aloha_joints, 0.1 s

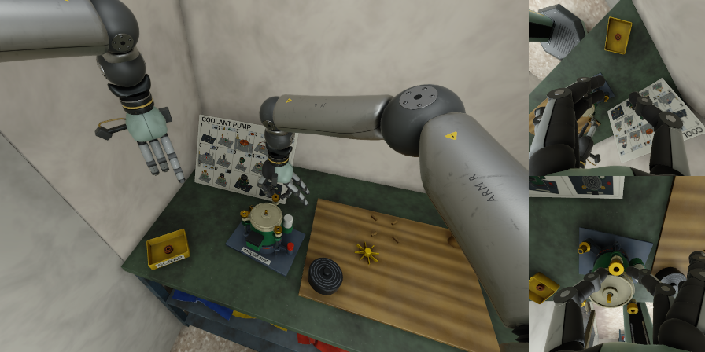R joints 98 3 -120 62 -67 21 -106, 631 -48 1036, -1 0 -100, -23 -97 0, 27, tips 0 -23 145, 23 99 132, 0 21 147, -23 97 133. L joints 126 31 -126 88 -75 31 -10, 588 251 1225, 0 0 -100, 87 49 0, 35, tips 0 27 145, 23 -26 146, 0 -26 146, -23 -103 129. Torso joints 890. Base. Head -1 45. Camera 139 0 1618, 70 -1 -71, -2 -100 0
[2.200, 0.547, -2.207, 1.536, -1.317, 0.536, -0.174, 0.28, 0.000, 0.027, 0.145, 0.023, -0.026, 0.146, 0.000, -0.026, 0.146, -0.023, -0.103, 0.129, 1.709, 0.056, -2.098, 1.081, -1.164, 0.363, -1.851, 0.21, 0.000, -0.023, 0.145, 0.023, 0.099, 0.132, 0.000, 0.021, 0.147, -0.023, 0.097, 0.133, 0.890, 0.000, 0.000, 0.000, -0.019, 0.786]

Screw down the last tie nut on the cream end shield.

[2.200, 0.546, -2.207, 1.535, -1.317, 0.536, -0.174, 0.28, 0.000, 0.027, 0.145, 0.023, -0.026, 0.146, 0.000, -0.026, 0.146, -0.023, -0.103, 0.129, 1.712, 0.055, -2.097, 1.079, -1.167, 0.368, -1.852, 0.21, 0.000, -0.023, 0.145, 0.023, 0.102, 0.130, 0.000, 0.021, 0.147, -0.023, 0.102, 0.130, 0.890, 0.000, 0.000, 0.000, -0.018, 0.787]
